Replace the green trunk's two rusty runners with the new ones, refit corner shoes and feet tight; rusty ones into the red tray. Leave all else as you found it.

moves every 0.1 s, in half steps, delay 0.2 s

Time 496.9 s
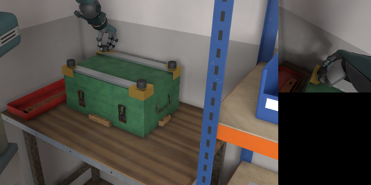C527 R464610566482597518570500572022t518528624i521564625m504565624e435486490

hold
R504496498497494495500t504518495i499488497m500495499
R505494497493482486500t501506499i500496499m500498500
R504494498491474482500t500499500i500501500m500501500
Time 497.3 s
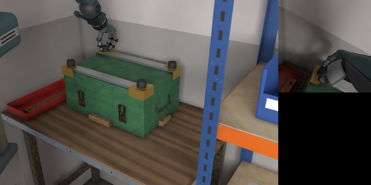C527 R464610566484597517568499573022t518528624i521564625m504565624e435486490

R501494498491472479500t499497500i500503500m500504500
R500496500491470479500t498496500i500504500m500506500
R497496500490470478500t497495500i499506500m500506501
R496498502490470478500t496496500i499506499
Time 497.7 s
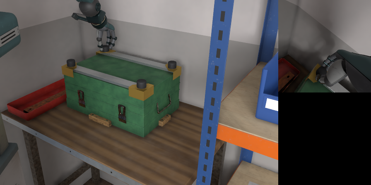C527 R465609565495600508552495585030t519524624i522568626m504568625e434486490

R496500502490470478500t498498500i500503500m500502500
R496502502491470479500
R494502500491470479500m500501500
R494500500490470478500
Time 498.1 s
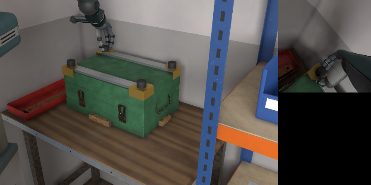C527 R465609566510599502531495595037t516520624i521573625m504572625e433485491

R494500500491470479500
R494500500493472481500
R496502499493476484500
R499500502495486491500
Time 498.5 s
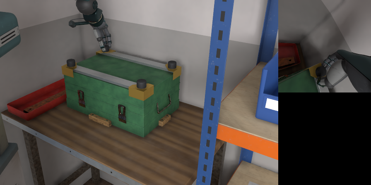C527 R464609565525597499510498599037t516520624i521573626m504573625e432485491

R500500500
hold
Rt499504500i500495500m500495500
hold
Rt500504500i500494500m500495500
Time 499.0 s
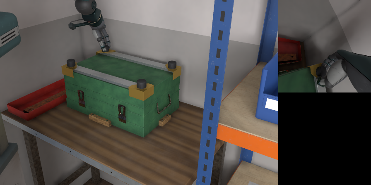C527 R464609565529596499504500600037t516520624i521573626m504572625e432485491

Rt500504500i500499500m500495500
Rm500495500
Rt500504500m500499500
Rt500504499i499493499m501498499
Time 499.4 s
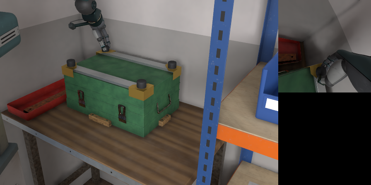C527 R464609566529596499504500600026t515527624i521569626m504566626e432485491

Rt501513497i499487497m501495498
Rt502522493i499482495m501491497
Rt502524492i499481494m500491496
R501500498502502501500t502525492i499481494m500490496
R501498498503510505500t502524492
R504498498505518512500t502521493i499483495m501492497
R504498498506524518500t502518495i499486496
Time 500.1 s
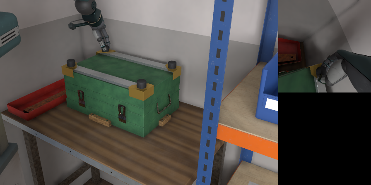C527 R464610566527596499506499600023t515528624i522567626m504565625e432485491

R504498498507526519500t503521493i499484495
R506498500507528519500t505523492i499482494m500491497
R505498497509528518500t506524492m500490497
R505496497509526518500i498482494
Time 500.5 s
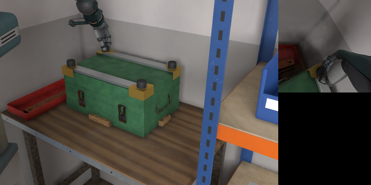C527 R464610566514599500524496597023t512528624i522567626m504565625e433486491

R504496498509526518500t508524492
R506496500509528518500
R507496498510528519500
R505496497509528518500t512524492
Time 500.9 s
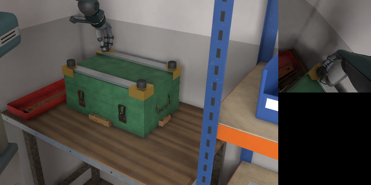C527 R464610566501600504543495590021t510529623i522566625m504564625e434486491

R505496497509526518500
R507496498509528518500
R505496497510528519500t515524492
R505496497509526518500
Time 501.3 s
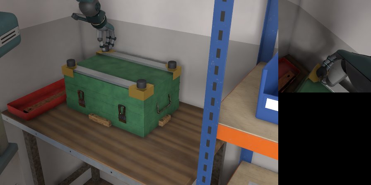C527 R464610566490599511559497581020t508529623i522565625m504564625e434486490

R505496497507522514500t517524492m500491496
R504496498505514509500
Rt518524491
hold
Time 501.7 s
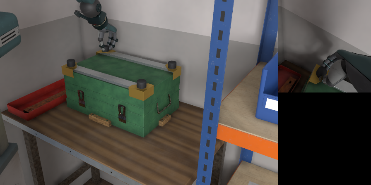C527 R465610566482597518570500571020t508529623i522565625m504564625e435486490

Rt520524491i498483494
R500500500500500500500
hold
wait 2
R500496500498490493500t515521493i498485495m500493497
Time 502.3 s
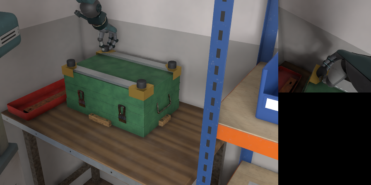C527 R465610566482597518570500571020t508529623i522565625m504564625e435486490

R499496502494480485500t508509498i499494498m500497499
R499496502491472479500t500499500i500501500m500501500
R499496502490470478500t500497500i500503500m500503500
R497496503490470478500t500496500i500504500m500505500
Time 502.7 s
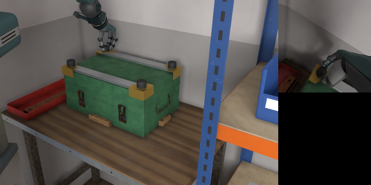C527 R464610566489599512561497579022t508528623i522567626m504564625e435486490

R496496502491470479500t503493500i500506499m500508500
R496498499490470478500t506493501i500505500
R496502499490470478500t506496501i499503500
R497502500490470478500t504499501i499500500
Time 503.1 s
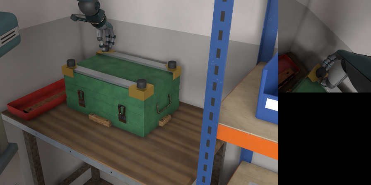C527 R464609566502600504542495591036t511521623i522573625m504572625e433485491

R497502500491470479500
R494500500491470479500t501501500
R494500500491470479500
R494500500491472479500
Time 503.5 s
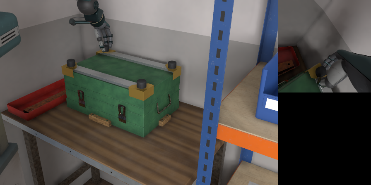C527 R464609565518598500520497598038t515520624i521573625m504573625e432485491

R494502500493476484500
R497502500495486491500
hold
hold
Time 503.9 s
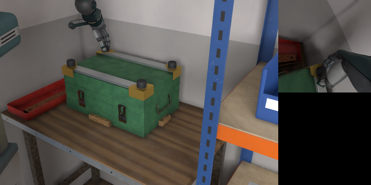C527 R464609566529596499504500600037t515520624i521573625m504573625e431485491

Rt500504500i500496500m501496500
hold
Rt500504500i500496500m500496500
Rt500504500i500496500m500496500
Ri500501500m500496500
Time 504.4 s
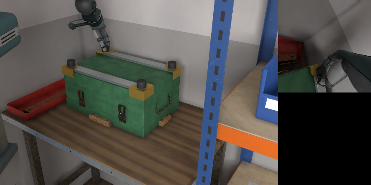C527 R464609566529596498504500600031t515524624i521570625m504570625e431485491

Rt500503500m500496500
Ri500496499m500499500
Rt501512497i500490498m500497499
R500500500502502501500t501514496i499489498m500496498
R501498498505510507500t501516496i499490498m500495498
R503498500507518514500t501516495i499489497
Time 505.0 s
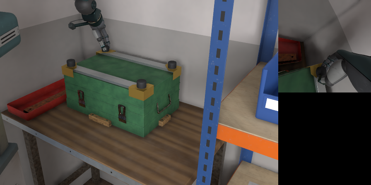C527 R464609566529596499504500600025t515527624i521568625m504567625e431485491

R504498501507524516500m500495498
R506498500507526519500t503518494i499487496m501494497
R506498500507526519500t505521493i499486496m501493497
R507496498507526519500t506523492i499485495m500492497
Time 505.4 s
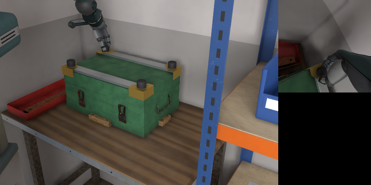C527 R464610566520598500517497598024t513528624i521567625m504566625e432485491

R507496498509528518500i499486496m500492498
R508496496509528518500t509523493
R508496496509528518500
R508496496507528519500
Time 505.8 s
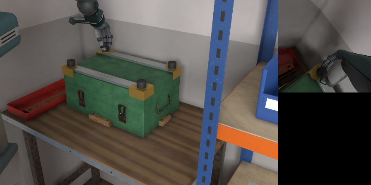C527 R464610566506600503536495593023t510528623i522566625m504566624e433485491

R507496498509528518500t512523492i498485495
R507496498509526518500
R505496497509526518500
R507496498509528518500
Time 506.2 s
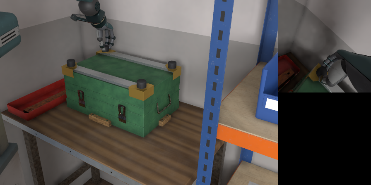C527 R464610566494599509553496584021t509529623i522566625m504565624e434486490

R507496498509526518500t515522493
R505496497508522515500
R504496498505514509500t517522493
hold
